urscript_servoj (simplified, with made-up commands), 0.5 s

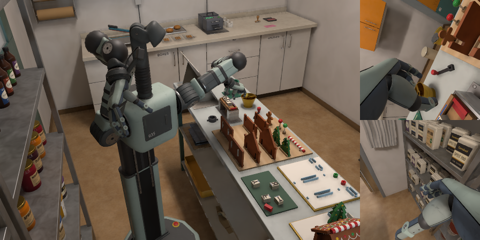R joints 166 -20 -66 66 -75 -47 123, 483 -285 624, 60 29 -74, 26 -95 -16, 81, tips 13 -10 103, 18 89 104, 3 90 105, -11 90 102. L joints 143 59 -116 110 -72 30 -36, -5 680 150, -16 25 -95, -51 -85 -14, 31, tips 13 -9 104, 13 -70 105, 6 -36 62, -8 -34 55. Torso joints 821. Base. Camera 1103 -620 1048, -68 52 -53, 63 77 -6
right: servoj([2.8907, -0.3423, -1.1441, 1.1543, -1.3043, -0.8191, 2.1532])
right: rq_move(0)
right: set_thumb([0.013, -0.010, 0.103])
right: set_index([0.018, 0.089, 0.104])
right: set_middle([0.003, 0.090, 0.105])
right: set_ring([-0.011, 0.090, 0.102])
left: servoj([2.4946, 1.0215, -2.0300, 1.9209, -1.2644, 0.5262, -0.6276])
left: rq_move(156)
left: set_thumb([0.013, -0.009, 0.104])
left: set_index([0.013, -0.070, 0.105])
left: set_middle([0.006, -0.036, 0.062])
left: set_ring([-0.008, -0.034, 0.055])
set_torso([0.821])
set_base([0.000, 0.000, 0.0000])

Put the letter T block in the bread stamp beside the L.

right: servoj([2.8911, -0.3445, -1.1447, 1.1569, -1.3047, -0.8180, 2.1526])
left: servoj([2.6014, 0.7995, -1.8410, 2.1400, -1.2724, 0.6105, -0.9358])
left: rq_move(168)
left: set_thumb([0.013, -0.012, 0.104])
left: set_index([0.013, -0.067, 0.105])
set_base([0.000, 0.000, -0.0003])
